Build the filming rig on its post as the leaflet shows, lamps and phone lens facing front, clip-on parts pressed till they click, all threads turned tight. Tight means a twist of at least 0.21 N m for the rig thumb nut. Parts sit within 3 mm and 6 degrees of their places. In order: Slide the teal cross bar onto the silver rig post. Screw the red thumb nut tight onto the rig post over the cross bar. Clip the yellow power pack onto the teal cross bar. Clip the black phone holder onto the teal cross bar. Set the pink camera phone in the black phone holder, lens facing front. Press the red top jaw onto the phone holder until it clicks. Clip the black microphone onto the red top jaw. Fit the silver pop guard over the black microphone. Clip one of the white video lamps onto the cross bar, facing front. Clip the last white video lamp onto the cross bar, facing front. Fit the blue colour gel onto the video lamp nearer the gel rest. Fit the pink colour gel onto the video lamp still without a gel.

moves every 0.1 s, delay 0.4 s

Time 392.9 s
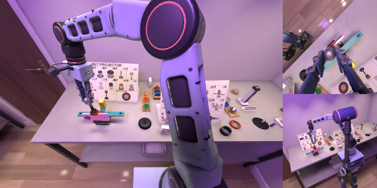C546 R435601337492598484413501549028e515516303 E500546

R499513507
R500511503
R500508501
R500506500
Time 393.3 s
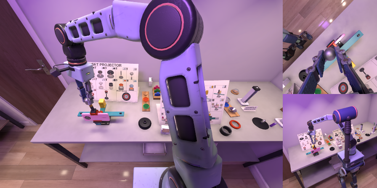C546 R435603339492598484413501549028e514517304 E500546

R500506500
R500506500
hold
hold
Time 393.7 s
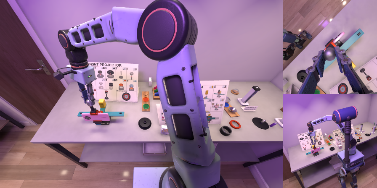C546 R435607340493598484413502549028e513519307 E500546

hold
R500507500
R500513500
R500514500
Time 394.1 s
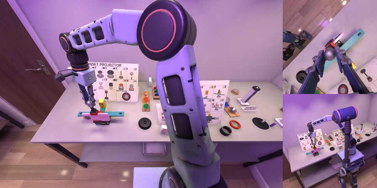C546 R435609340493598484413502549028e513519307 E500546

R500509500
R500505500
R500501500
hold
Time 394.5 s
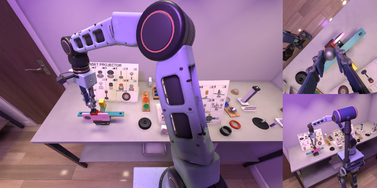C546 R435613340493598484413502549028e513520308 E500546

hold
R500501500
R500502500
hold
hold
R500500500
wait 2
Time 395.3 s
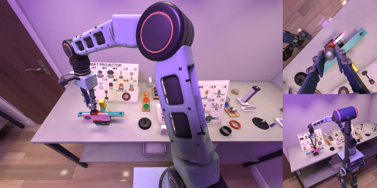C546 R435614340493598484413501549028e513520308 E500546

hold
R500500500500500500516
hold
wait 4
R500494500
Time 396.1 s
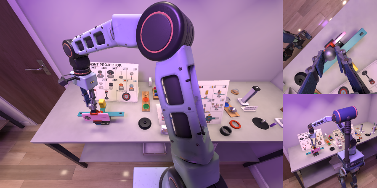C546 R435614340493598484413502549034e513520308 E500546

R500478500
R506466504500503500500
R521466515500510500500
R535475527500518500493
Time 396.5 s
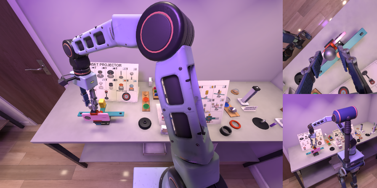C546 R435613340493598484413502549044e513520308 E500546

R545489534500525500500
R550500538501529500500
R551505538501531500500
R551505539501533500500
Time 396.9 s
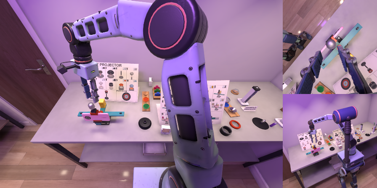C546 R441601344491599485418501558044e516517305 E500546

R551505539502534500500
R551506538502535500500
R550506538502535501500
R549507541502537501500
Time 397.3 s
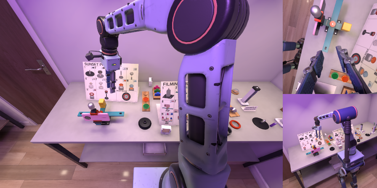C546 R462601361485599492452500588037e526512300 E500546

R545509542502536501500
R541513545502536501500
R537518549502537501500
R531521551502536502500
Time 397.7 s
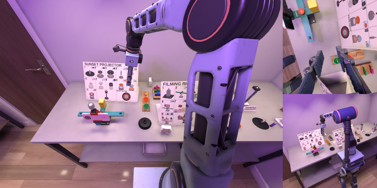C546 R487604381482598505512497599037e533511300 E500546

R527525553503537502500
R524526553503535502500
R522527554503534502500
R521530553503533502500
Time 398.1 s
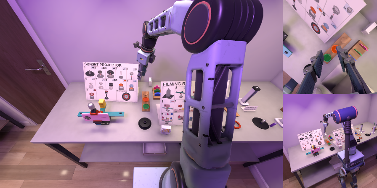C546 R503611402486598516563497577037e534518310 E500546

R519533551503531502500
R516535545503527502500
R512537538502523502500
R507537530502518501500
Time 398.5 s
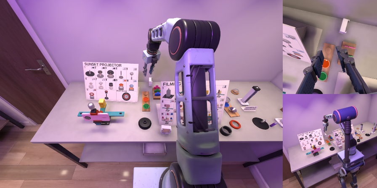C546 R514623426494597523594498535037e530532325 E500546

R502534521502510500500
R499529514502504500500
R500524510
R500518507
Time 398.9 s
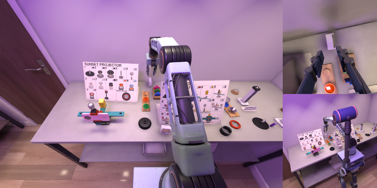C546 R520639442500597526600500499037e527553338 E500546

R499508504
R499501501
hold
hold
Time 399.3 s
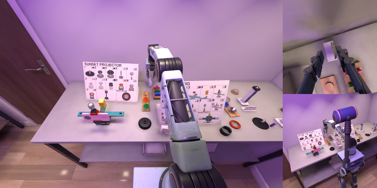C546 R520649447502596527600500496037e526562342 E500546

R498512499
R497523498499499501500
R498524498
R500515500
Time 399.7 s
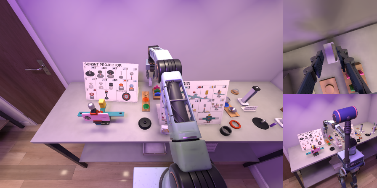C546 R520650448501596528600500496037e526564343 E500546

R500507500
hold
R500500500
R500500500500500500463
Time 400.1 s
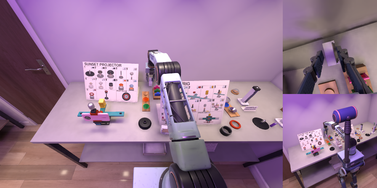C546 R519658447500596527600500497037e526568344 E500546

hold
R500500500
hold
hold
hold
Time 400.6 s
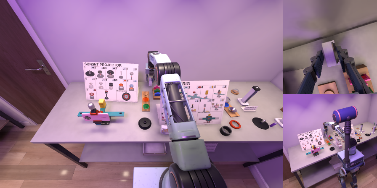C546 R519659447500596527600501497036e526568344 E500546

hold
hold
R500481499500502500500
R499461497500506500500
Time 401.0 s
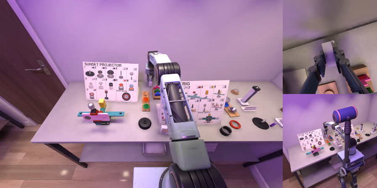C546 R519659447500596527600500497022e526568344 E500546

R498445491500512500500
R497444483500517500500
R493447469500521499500
R489455455499523499500
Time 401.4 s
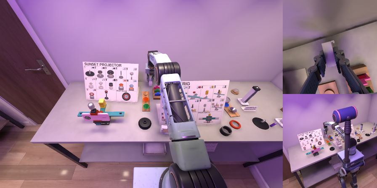C546 R519657447501596527600501496021e526566343 E500546

R486465446499524500500
R485473441498525500500
R485478438498527500500
R483480438498528499500
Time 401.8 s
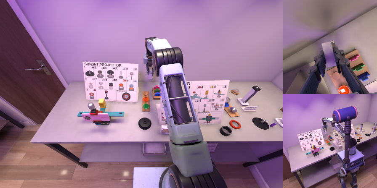C546 R517633439507596527596501472021e521547335 E500546

R478483439498527499500
R473487440498527500500
R467494443498527500500
R461500446499527499500
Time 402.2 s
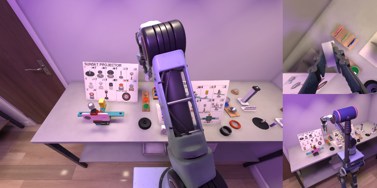C546 R511620414516596523578501438021e512526315 E500546

R456505450499525499500
R454509453499523500500
R458513459499520500500
R463517465499516500500
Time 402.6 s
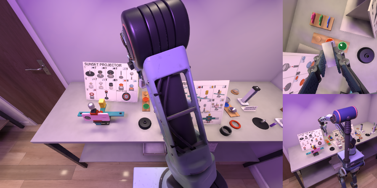C546 R498614385524596512543501410021e502516296 E500546

R472522473499511500500
R480525481499507501500
R488524489499504501500
R494520494
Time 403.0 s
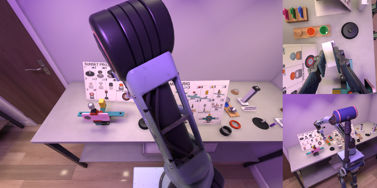C546 R482617368527596504514500401021e496517291 E500546

R497511497
R499503499
hold
hold
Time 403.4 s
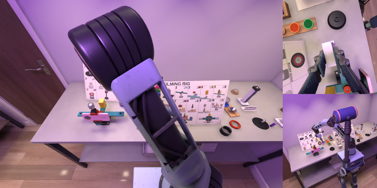C546 R472627359528596500502499400021e490520290 E500546

R489504494501500500500
R480509488502501501500
R482512490
R491512495
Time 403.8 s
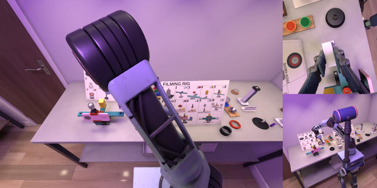C546 R471630358527596500502499400021e489521291 E500546

R497510498
R499507499
R499505500
R500505500
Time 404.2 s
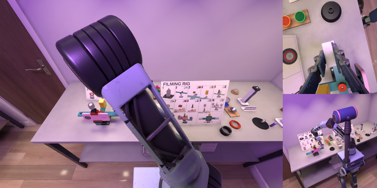C546 R465634354527596501501501400021e486522289 E500546

hold
hold
R500506500
R500508500
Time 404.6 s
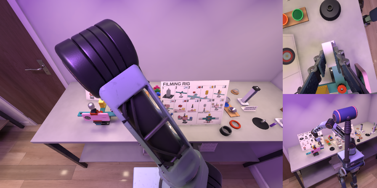C546 R465637354527596501501501400021e485523290 E500546

R500510500
R500513500
R500515500
R499501501500500500500
R500501501
R501501500500500501500
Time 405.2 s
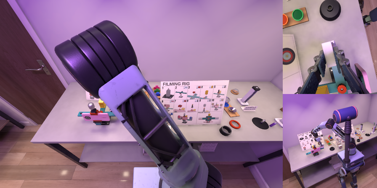C546 R464637354527596501501501400021e484524291 E500546

hold
hold
hold
R501490497
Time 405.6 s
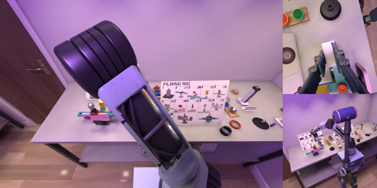C546 R464637354527596501501501400021e485523290 E500546

R501480493
R500481489
R500490487
R500497491
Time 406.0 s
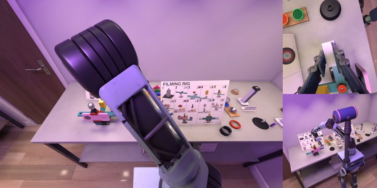C546 R464637354527596501501501400021e485523290 E500546

hold
hold
hold
R500506508
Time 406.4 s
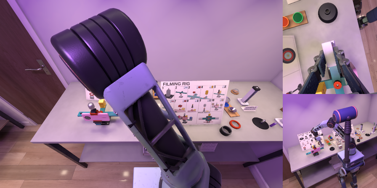C546 R465630350527596501501501400021e488519286 E500546

R500511515501500500500
R500513513
R500512505
R500509501
